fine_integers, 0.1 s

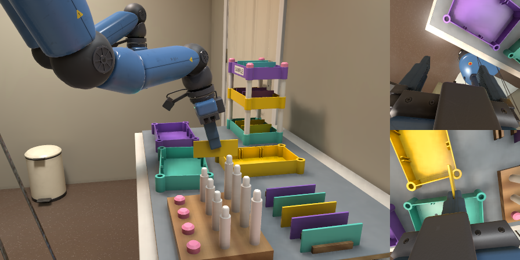R 557 7 111, 24 -9 -97, -36 -93 0, 3. L 488 412 217, 0 0 -100, 0 -100 0, 94. Base. Camera 138 -688 394, 44 85 -29, 89 -46 0
55666,690,11113,30169,-5642,4018,276,48754,41197,21694,-31410,0,12,9400,0,0,0

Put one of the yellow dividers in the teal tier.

53293,5092,10882,30168,-5926,3923,35,48740,41218,21685,-31416,0,3,9400,-1,-2,1
